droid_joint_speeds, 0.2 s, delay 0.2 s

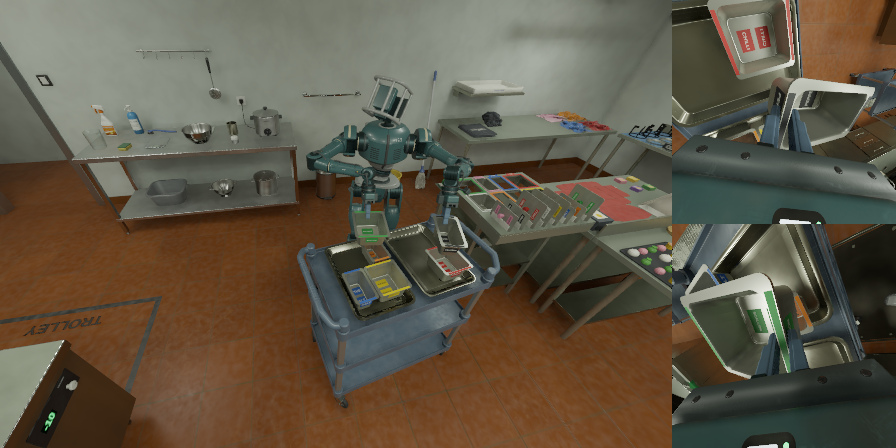R joints 89 35 -87 103 69 -82 -27, 525 -109 1061, 39 4 -92, -92 -10 -39, 13. L joints 89 30 -68 68 67 -91 -57, 649 216 1150, 39 0 -92, 92 -1 39, 13. Torso joints 468. Base. Camera 1576 -242 1882, -76 -2 -64, -4 100 3

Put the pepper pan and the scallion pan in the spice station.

[0.06, -0.62, 0.04, -0.10, 0.03, -0.43, 0.88, 1.00, 0.12, -0.05, 0.06, -0.30, 0.09, -0.07, -0.43, 1.00, 0.000, 0.000, 0.000, 0.00]
